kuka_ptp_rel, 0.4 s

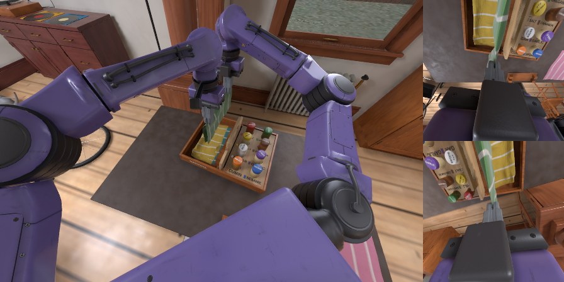R joints 101 51 97 83 -29 -142 -41, 546 -306 285, -4 -3 -100, 77 64 -5, 2. L joints 120 -14 79 62 -19 -107 56, 429 -167 284, -4 -3 -100, -77 -64 5, 2. Torso joints 733. Base. Head -25 55. Camera 115 -31 638, 52 -24 -82, -42 -91 0

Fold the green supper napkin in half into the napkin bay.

R: PTP_REL {A1 -4.29, A2 2.28, A3 -1.49, A4 3.79, A5 -3.71, A6 2.22, A7 -1.33}
R: GRIP(3.0)
L: PTP_REL {A1 -5.46, A2 0.87, A3 -0.47, A4 4.17, A5 -5.00, A6 7.32, A7 -0.59}
L: GRIP(3.0)
